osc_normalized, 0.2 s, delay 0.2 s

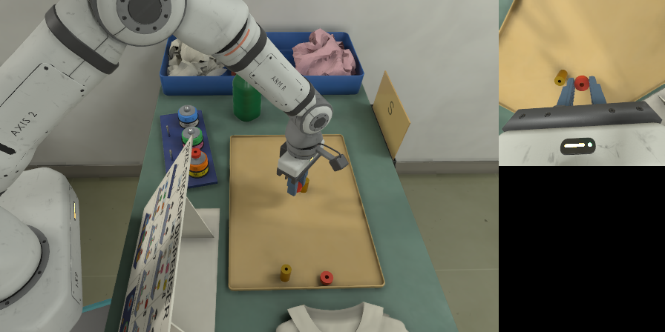R 646 58 65, 1 -1 -100, -84 -54 0, 25. Base. Camera 365 -398 720, 22 62 -75, 95 -32 1

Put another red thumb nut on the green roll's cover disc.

[-0.135, 0.189, 0.039, -0.002, -0.012, 0.225, 0.61, 0.000, 0.000, 0.000]
